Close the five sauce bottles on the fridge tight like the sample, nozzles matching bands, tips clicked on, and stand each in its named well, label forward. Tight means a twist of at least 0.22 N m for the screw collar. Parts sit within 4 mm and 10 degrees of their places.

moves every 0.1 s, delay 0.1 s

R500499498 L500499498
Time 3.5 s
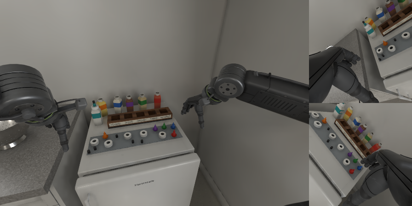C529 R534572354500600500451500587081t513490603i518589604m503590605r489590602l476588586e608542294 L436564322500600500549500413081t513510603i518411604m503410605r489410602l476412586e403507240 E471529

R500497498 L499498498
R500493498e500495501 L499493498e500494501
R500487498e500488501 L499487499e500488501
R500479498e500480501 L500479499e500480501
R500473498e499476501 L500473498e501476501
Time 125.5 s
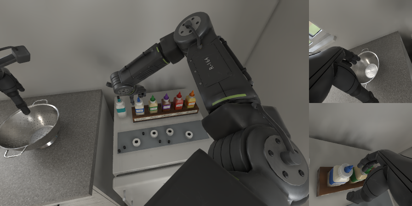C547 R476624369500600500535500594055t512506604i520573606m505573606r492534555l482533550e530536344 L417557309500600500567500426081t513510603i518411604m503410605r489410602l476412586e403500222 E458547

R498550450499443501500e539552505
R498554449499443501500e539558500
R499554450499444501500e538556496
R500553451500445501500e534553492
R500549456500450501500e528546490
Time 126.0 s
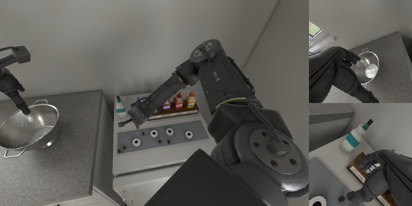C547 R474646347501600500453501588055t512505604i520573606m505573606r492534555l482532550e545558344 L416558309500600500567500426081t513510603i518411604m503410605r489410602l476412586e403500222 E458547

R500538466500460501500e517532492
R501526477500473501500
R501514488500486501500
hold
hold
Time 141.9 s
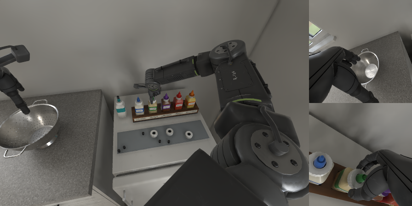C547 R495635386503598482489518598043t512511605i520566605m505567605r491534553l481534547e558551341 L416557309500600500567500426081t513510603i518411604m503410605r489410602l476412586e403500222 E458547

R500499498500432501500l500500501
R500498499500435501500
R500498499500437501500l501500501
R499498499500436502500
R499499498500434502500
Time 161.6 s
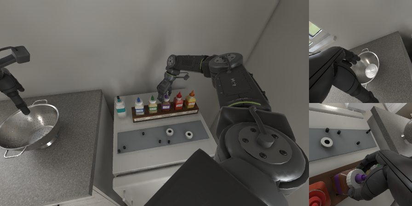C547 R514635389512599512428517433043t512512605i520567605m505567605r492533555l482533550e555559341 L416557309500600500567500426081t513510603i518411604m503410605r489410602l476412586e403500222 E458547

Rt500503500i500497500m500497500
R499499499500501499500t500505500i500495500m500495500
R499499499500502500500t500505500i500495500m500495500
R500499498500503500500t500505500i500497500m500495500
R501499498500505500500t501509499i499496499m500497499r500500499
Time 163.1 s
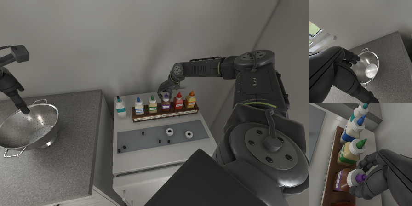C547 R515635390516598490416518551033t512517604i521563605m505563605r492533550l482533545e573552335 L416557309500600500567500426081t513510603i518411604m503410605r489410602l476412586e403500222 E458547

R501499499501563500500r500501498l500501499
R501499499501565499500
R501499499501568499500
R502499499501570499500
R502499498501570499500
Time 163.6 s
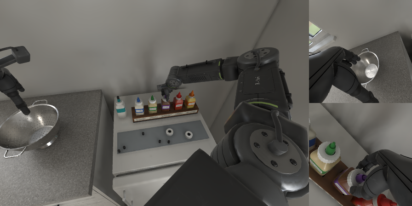C547 R514635389500598482494518598033t512517604i521563605m505563605r492534548l482534543e570552336 L416557309500600500567500426081t513510603i518411604m503410605r489410602l476412586e403500222 E458547

R502499498500570499500t504525493r499501499l500501499
R501499497500570499500e461503516
R501499497499571499500e456498516
R501499496499570498500e452493515
R500499497499570498500e451490512
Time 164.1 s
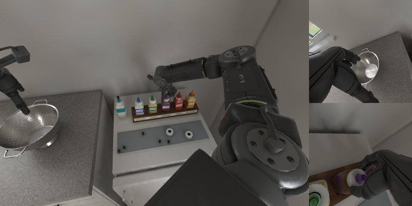C547 R515635390484598490582519555033t513517604i521562605m505562605r491535547l482535542e555552342 L416557309500600500567500426081t513510603i518411604m503410605r489410602l476412586e403499222 E458547

R500498497500558499500e458492510
R499498498500536499500
hold
hold
R500498498
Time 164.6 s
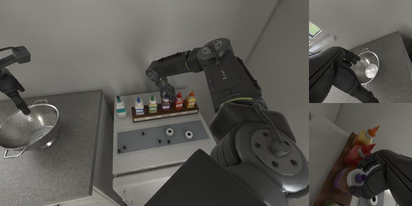C547 R515635389483598501598517496033t513517604i521562605m505562605r491535547l482535542e545550344 L417557309500600500567500426081t513510603i518411604m503410605r489410602l476412586e403500222 E458547

hold
hold
hold
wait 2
R500498498500499500500t501513497i499493499m500494499
R500498498500497500500t500501500i500499500m500499500
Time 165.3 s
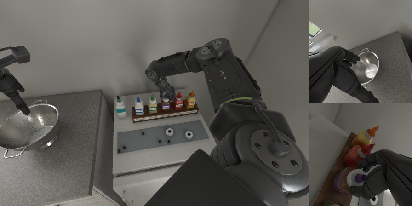C547 R515635389483599500598517496033t513517604i521562605m505562605r491535547l482535542e545550344 L416557309500600500567500426081t513510603i518411604m503410605r489410602l476412586e403500222 E458547

R500498498500495500500t500499500i500501500m500501500
R500498498500491501500t500499500i500502500m500501500
R500498499500473501500t500499500i500502500m500502500
R500498500501452500500t500498500i500502500m500502500e519492496
R500499500501435500500t500496500i500503500m500504500
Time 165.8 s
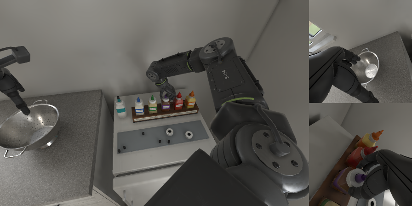C547 R515635390483598495595518525039t513514605i521566605m505565605r491535547l482535542e549549344 L416557309500600500567500426081t513510603i518411604m503410605r489410602l476412586e403500222 E458547

R499500499500429500500i500501500m500502500e540503490
R499500498500428500500i499500500m500500499r500500501l500499501e546513486 Le500504501
R499499499500428500500t499500500m500499500r500499505l501498504
R499498499500428501500r500499504l500499503
R499498499500428501500l500499505
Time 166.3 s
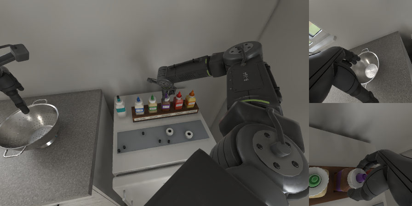C547 R514635389495598483535518592043t513511605i520567605m505567605r491534550l482534545e563550340 L416557309500600500567500426081t513510603i518411604m503410605r489410602l476412586e403500222 E458547

R499498498500428501500t500501500r500500502l500499503
R499499498501429501500l501499503
R500499498501432502500r500500502
R500499499501435502500r500500502
R500498499500436501500
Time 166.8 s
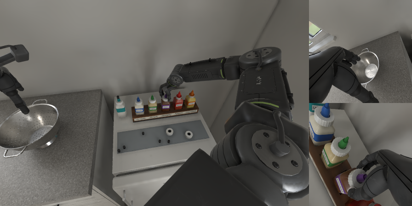C547 R514635389514598487430519569043t513512605i520567605m505567605r491534554l482533549e574551334 L416557309500600500567500426081t513510603i518411604m503410605r489410602l476412586e403500222 E458547

R499498499500436501500r500500501
R499498498500434501500r500500501
R499498497500431502500
R499498497500429501500
R499499497499428501500e452512517
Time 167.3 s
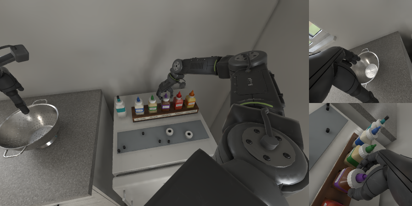C547 R515634389517598504404518479042t513512605i520567605m505567605r491534555l482533549e565556338 L416557309500600500567500426081t513510603i518411604m503410605r489410602l476412586e403500222 E458547

R499499497499441500500
R499499497500463500500
R500499498l500500501
hold
hold
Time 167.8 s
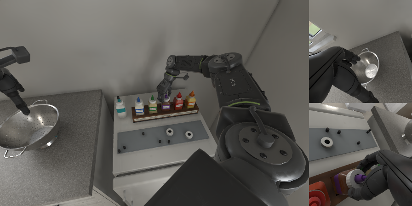C547 R514635389512599512428517432042t513512605i520567605m505567605r491534555l482533550e555559342 L416557309500600500567500426081t513510603i518411604m503410605r489410602l476412586e403500222 E458547

hold
R500499498
Rt500503500i500497500m500497500
R500499498500501500500t500505500i500495500m500495500
R500498498500502500500t500505500i500495500m500495500
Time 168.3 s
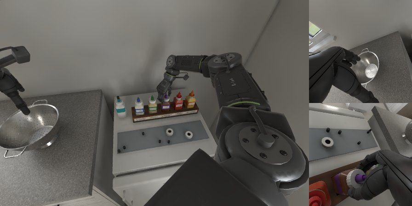C547 R514635389513598512428518433040t513513605i520565605m505565605r491534555l482533550e555559342 L416557309500600500567500426081t513510603i518411604m503410605r489410602l476412586e403500222 E458547

R500498498500503500500t500500499i500495500m500495500
R500499498500505500500t500505499i500497499m500497499
R500499499500510500500t501516497i499494499m500494498r500500498l500500498
R500499499500519500500t502526494i499490498m500490497l501500498
R500498499500537500500t503526493i499489497m500488496r500500497l501500498e521492494
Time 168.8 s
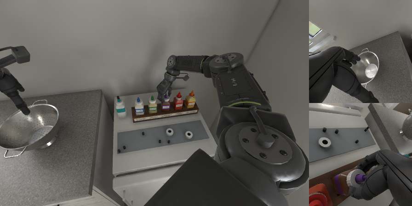C547 R514635389514598510421517442034t512516604i520562605m505562605r491534554l482533549e557559341 L416557309500600500567500426081t513510603i518411604m503410605r489410602l476412586e403500222 E458547

R500499499501555500500t503526493i498486497m499486496l501501498
R501499500501567500500r500500498l501500498
R501499500501571500500i498487497r500500498l500500498
R501499500500569501500r500500498l500500498
R500499500501566501500
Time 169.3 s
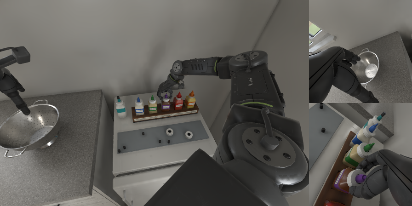C547 R515635390518598495406519527033t513516605i520562605m505562605r492534550l482533546e571554336 L416557309500600500567500426081t513510603i518411604m503410605r489410602l476412586e403500222 E458547

R500499499501563501500m500486495r500501498l500500498
R501499499501561500500
R501498499501562500500
R501498499501566500500r500501498l500501499
R501499499501570500500
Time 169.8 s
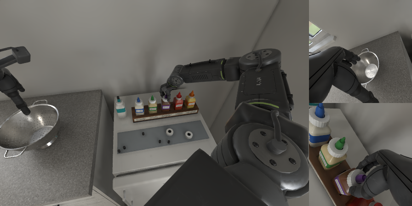C547 R514636389506598483466518592033t513516605i520561605m505562605r492535548l482533544e573552334 L416558309500600500567500426081t513510603i518411604m503410605r489410602l476412586e403500222 E458547

R502499499501573499500
R502499498500573499500
R502499498500574499500e462502517
R501499497500574499500
R501498496500574498500e454496516
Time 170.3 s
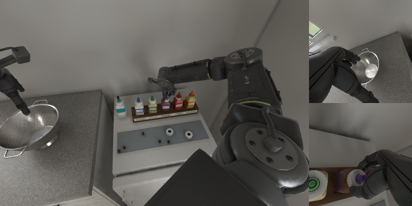C547 R515635390487598487566519573033t512516605i520561605m505562605r492535547l482534543e562553340 L416557309500600500567500426081t513510603i518411604m503410605r489410602l476412586e403500222 E458547

R500498496499566498500e454493514
R500498496499544498500e466492509
R500498496500522499500t511525493r500501500l500501500e480494505
Rt515524493m499484495e491498502
Rt517525493
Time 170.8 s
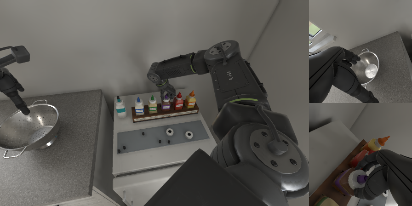C547 R515636389483598497596518523031t504518603i522560605m505563605r492536547l482535543e551551343 L417557309500600500567500426081t513510603i518411604m503410605r489410602l476412586e403500221 E458547

hold
Rt517525493i496488497
R500498496499501499500t512517496i497492498m500489497
R500498496499498500500t502504500i499498500m500497500
R500498497499495500500t499499500i500501500m500501500
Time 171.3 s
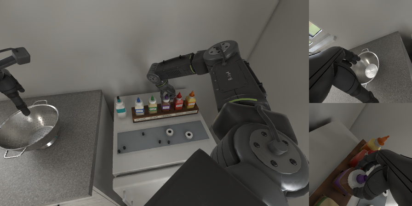C547 R514636389483599496595517524033t506517604i523560605m506564605r492536547l481535543e550551343 L416558309500600500567500426081t513510603i518411604m503410605r489410602l476412586e403500221 E458547

R501498497499494500500t499499500i500501500m500501500
R501497498500492499500t500499500i499501500m500502500
R500495499501484497500t500498500i499502500m500502500
R499491499502478495500t502493500i499507500m500506500r500500501l500500501
R499482499503481494500t505489500i499511500m500509500r500500503l500500503
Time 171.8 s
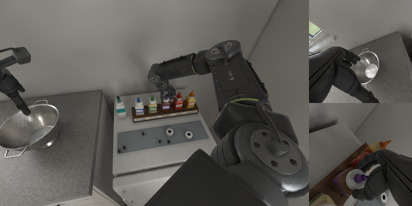C547 R515635390487599494590515542041t505513604i522565605m505568605r492536548l481535543e552550343 L416558309500600500567500426081t513510603i518411604m503410605r489410602l476412586e403500222 E458547

R499474497503488494500t506492500i498508500m500506500r500498505l501498504e502486499
R500469493504490494500t505497500m500502500r500499503l500499502e504478498
R500471486504483494500r500498503l501498503e509475496
R502481476505470494500i499500500r500499503l500499503e522483492
R504492468504458495500l501499502e536497487
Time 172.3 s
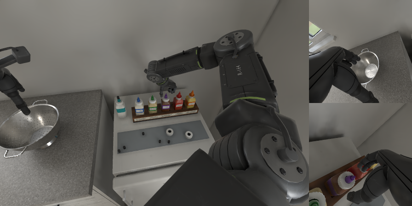C547 R515624386497600498577504564055t512506604i520573605m505573606r492534553l482532548e558542341 L416557309500600500567500426081t513510603i518411604m503410605r489410602l476412586e403500222 E458547

R505505461503450497500r500500502l500500501e551515480
R505515459501447499500l500500501e558528474
R505529459500445500500e554533470 Le499503501
R505542460500445500500e545528469
R505552460500444500500e533521474
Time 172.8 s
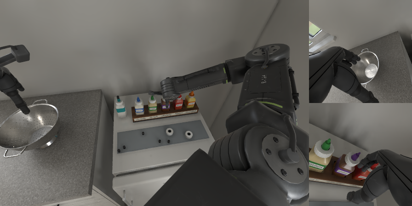C547 R517632370501600500509500600055t512506604i520573605m505573606r492534555l482532550e579551331 L416557309500600500567500426081t513510603i518411604m503410605r489410602l476412586e402500222 E458547

R505556460500445501500e522514481
R506556460500446501500e512510488
R507552463500450501500e503509495
R506542470499461501500e499508499
R505529478499473500500
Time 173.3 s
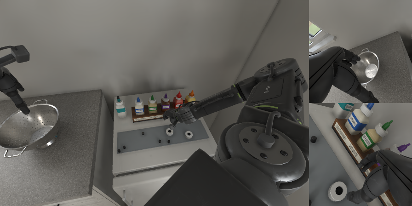C547 R519654355500600501438499578055t512506604i520573605m505573606r492534555l482532550e585556326 L416557309500600500567500426081t513510603i518411604m503410605r489410602l476412586e402500222 E458547

R503516488499486500500
hold
hold
hold
hold
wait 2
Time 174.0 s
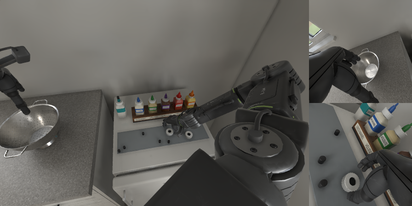C547 R519659352500600500429500570055t512506604i520573605m505573606r492534555l482532550e584558327 L416557309500600500567500426081t513510603i518411604m503410605r489410602l476412586e402500222 E458547

R500500499
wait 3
R500507499t501505501i500497500m500496500
R500513499t501506501i500495500m500495500
R500516499t501505500m500495500
R500514498t500503500i500495500m500495500
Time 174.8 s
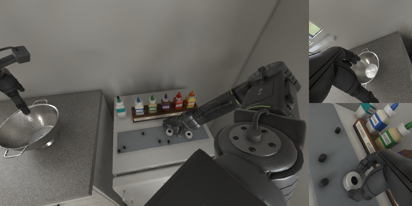C547 R519662352500600500429500570046t513510605i520569605m505569606r492534555l482532550e583559328 L416557309500600500567500426081t513510603i518411604m503410605r489410602l476412586e402500222 E458547

R500508498t500503500i500495500m500495500
Rt500504500i500495500m500494500
Rt500504500i500495500m500494500
Rt500505500i500495500m500494500
Rt500500499i500495500m500500499
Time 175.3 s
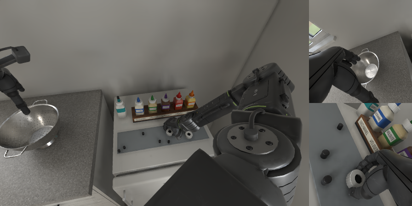C547 R520664352500600500429500570036t513514605i520562606m505562606r492534555l482532550e581561329 L416557309500600500567500426081t513510603i518411604m503410605r489410602l476412586e402500222 E458547

Rt500504499i500498500m500497499
Rt501511498i500497499m500495498r500500498l500501499
R500499499t501516497i499495498m500493498l501500498
R500493500t501512499i499496499m500495499r500500497l501501498
R499485503t501512498i499495499m500494498l501500498
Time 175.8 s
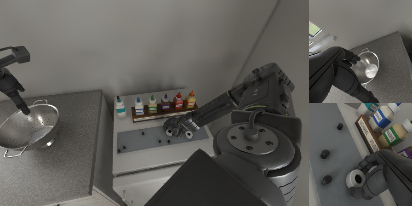C547 R519664352500600500429500570034t513515604i520561605m505561605r492534553l482533548e581560329 L416557309500600500567500426081t513510603i518411604m503410605r489410602l476412586e402500222 E458547

R496471511500499500500m500493498r500500498l501500498
R494458522500498500500r500500498l500500498
R493449533500494500500t500512498i499494499r500500498l500500498
R494445539500490500500t500513498r500500498l500500498
R497446539500485500500r500500498
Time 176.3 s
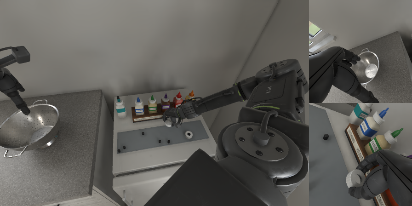C547 R518647363501600500425501566034t513515604i520561605m506561605r492534550l482533545e587554325 L416557309500600500567500426081t513510603i518411604m503410605r489410602l476412586e402500222 E458547

R501449537500482500500r500501498l500501498
R505452534500477500500t500515497i500493499m500492498
R509452534500472501500t501516497
R514457533499465501500r499501499l500501499
R518467533499458501500m499491498
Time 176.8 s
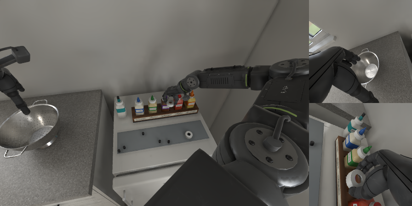C547 R521627379502600500407502537033t513515604i521561605m506561605r492535548l482534543e588552323 L416557309500600500567500426081t513510603i518411604m503410605r489410602l476412586e402500222 E458547

R523479532499452501500
R527489531500448501500
R528495526500451502500
R523498518500461501500
R516499510500473500500
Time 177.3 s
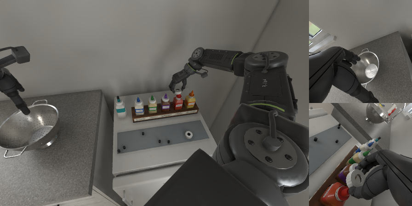C547 R531621392499600500405499469033t513515604i521561605m505561606r491535547l482535543e572554335 L416557309500600500567500426081t513510603i518411604m503410605r489410602l476412586e402500221 E458547

hold
hold
hold
hold
hold
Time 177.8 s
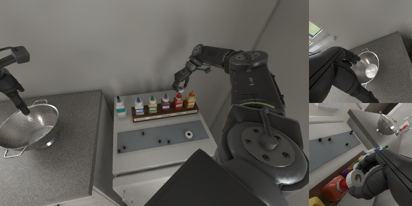C547 R533621393500600500410500457033t513515604i521561605m505561606r491535547l482535543e568555337 L416557309500600500567500426081t513510603i518411604m503410605r489410602l476412586e402500222 E458547

hold
hold
R500499497
hold
hold
Ri498492498r500501499
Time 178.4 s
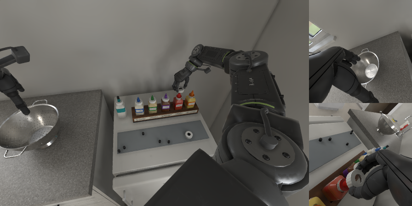C547 R534622393500600500410500457033t513515604i521561605m505561606r491535547l482535543e568555337 L416557309500600500567500426081t513510603i518411604m503410605r489410602l476412586e402500222 E458547

hold
hold
R499502498
R498506498
R498512499
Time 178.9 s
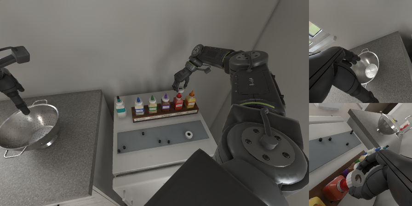C547 R534622393500600500410500457033t513515605i520561605m505561606r491536547l482535543e568555337 L416557309500600500567500426081t513510603i518411604m503410605r489410602l476412586e402500222 E458547

R499518499
R500522498
R500523498
R500520498
R500516498
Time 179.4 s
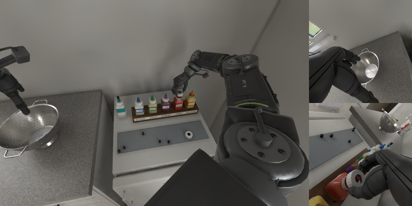C547 R533631393500600499410500457033t513515605i520561605m505561606r491536547l482535543e563560339 L416557309500600500567500426081t513510603i518411604m503410605r489410602l476412586e402500222 E458547

R499509498
R500504498501503500500
R500501498501522500500e522490493
R501500498500544499500
R501500498500561500500
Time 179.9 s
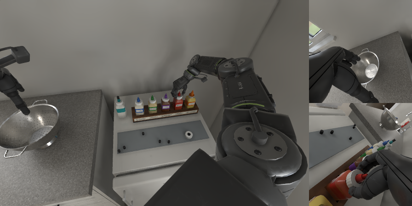C547 R533634394500600500405501469033t513515605i520561605m505561606r491536547l482535543e569558336 L416557309500600500567500426081t513510603i518411604m503410605r489410602l476412586e403500222 E458547

R502500498500566500500
R501500498501560501500t500516497i499493499m501492497
R500500498501551501500
R499500498501544501500
R499500498501541501500
